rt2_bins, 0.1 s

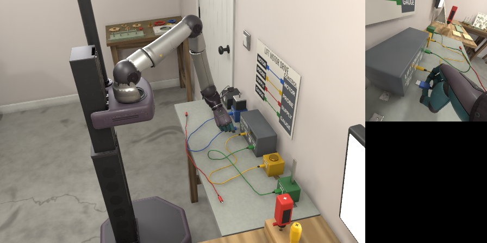R 531 28 34, 40 -2 -92, -4 -100 0, 4, tips 18 33 107, 18 59 109, 7 45 63, -11 43 56, -22 42 50. Base. Camera 83 -1287 1044, 12 82 -56, 98 -19 -7

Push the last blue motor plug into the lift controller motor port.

0 128 128 128 128 128 128 255 127 124 130 127 132 131 128 129 127 128 128 128 128 128 128 128 128 128
